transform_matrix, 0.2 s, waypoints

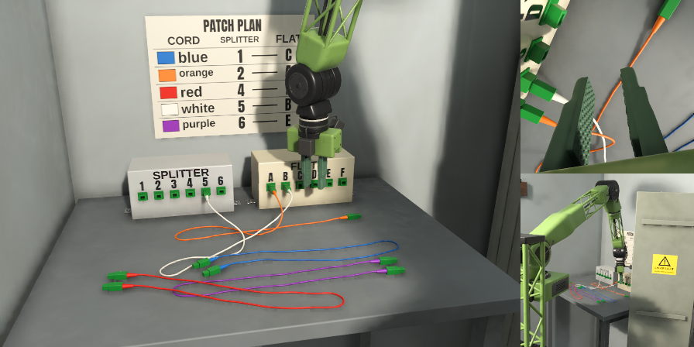R 866 -207 76, 3 -9 -100, -97 -26 0, 26. Base. Camera 212 545 444, 71 -63 -32, -67 -74 -1
matrix: 0.259 -0.966 0.027 0.866 -0.961 -0.260 -0.090 -0.207 0.094 -0.003 -0.996 0.076; gripper: 0.026
base: 0.000 0.000 0.000

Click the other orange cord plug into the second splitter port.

matrix: 0.114 -0.993 0.008 0.851 -0.991 -0.114 -0.068 -0.218 0.068 -0.001 -0.998 0.074
